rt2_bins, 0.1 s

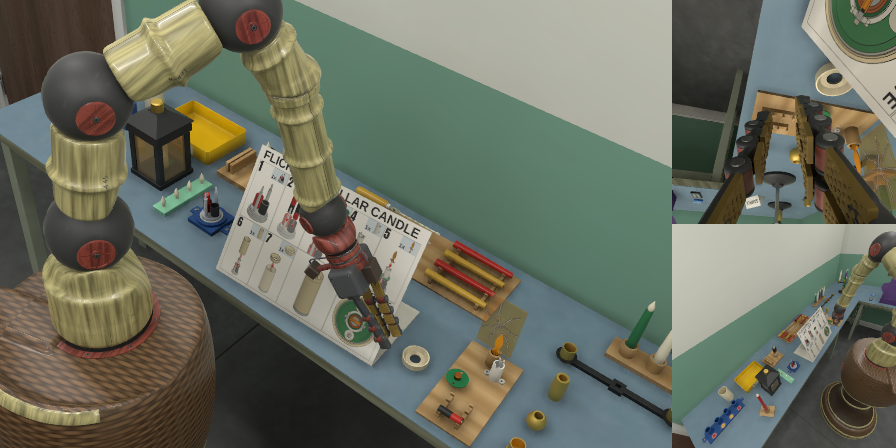R 286 -427 132, -4 -54 -84, 100 1 -5, 21. Base. Camera -626 -565 1183, 73 21 -66, 35 -93 9

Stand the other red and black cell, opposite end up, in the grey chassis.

0 123 110 121 123 127 119 214 128 128 128
